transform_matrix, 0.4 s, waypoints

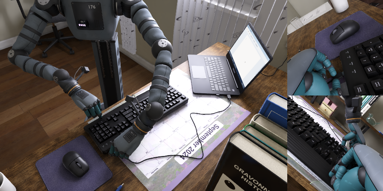R 430 69 31, 19 31 -93, 51 78 36, 0, tips 21 44 80, 17 48 125, 6 43 74, -10 40 66, -22 39 60. L 580 173 7, -4 -23 -97, -74 66 -13, 1, tips 18 -35 107, 18 -57 108, 7 -45 63, -10 -43 56, -22 -42 51. Camera 1006 295 725, -71 -5 -70, -6 100 -1
right matrix: -0.838 0.513 0.188 0.430 0.546 0.779 0.308 0.069 0.011 0.361 -0.933 0.031; gripper: 0.000; thumb: 0.021 0.044 0.080; index: 0.017 0.048 0.125; middle: 0.006 0.043 0.074; ring: -0.010 0.040 0.066; little: -0.022 0.039 0.060
left matrix: -0.672 -0.739 -0.040 0.580 -0.714 0.662 -0.228 0.173 0.195 -0.125 -0.973 0.007; gripper: 0.001; thumb: 0.018 -0.035 0.107; index: 0.018 -0.057 0.108; middle: 0.007 -0.045 0.063; ring: -0.010 -0.043 0.056; little: -0.022 -0.042 0.051

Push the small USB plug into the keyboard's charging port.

right matrix: -0.835 0.520 0.181 0.430 0.550 0.783 0.289 0.069 0.009 0.341 -0.940 0.018; thumb: 0.021 0.045 0.080; index: 0.015 0.063 0.128
left matrix: -0.682 -0.730 -0.043 0.579 -0.705 0.672 -0.226 0.175 0.194 -0.124 -0.973 0.007; gripper: 0.000; thumb: 0.019 -0.052 0.096; index: 0.022 -0.040 0.096; middle: 0.007 -0.044 0.063; ring: -0.010 -0.042 0.056
